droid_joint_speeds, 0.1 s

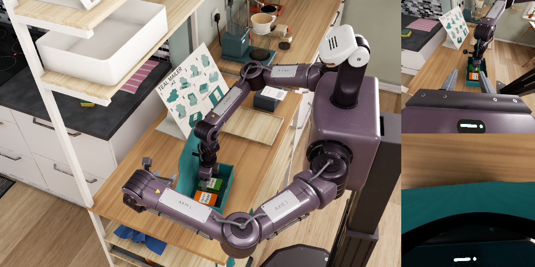R joints 78 14 -106 75 -67 -11 153, 503 -39 36, 7 -1 -100, -2 -100 0, 69. L joints 87 53 -77 69 -80 50 23, 565 214 347, -2 -85 -53, -100 2 1, 50. Torso joints 874. Base. Camera 176 1000 1374, 22 -68 -70, -96 -27 -5

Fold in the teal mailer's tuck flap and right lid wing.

[0.42, 0.18, 0.07, 0.49, -0.30, 0.20, 0.30, 0.37, -0.03, 0.01, 0.01, 0.03, 0.03, -0.01, 0.01, 0.54, 0.012, 0.000, 0.000, 0.00]
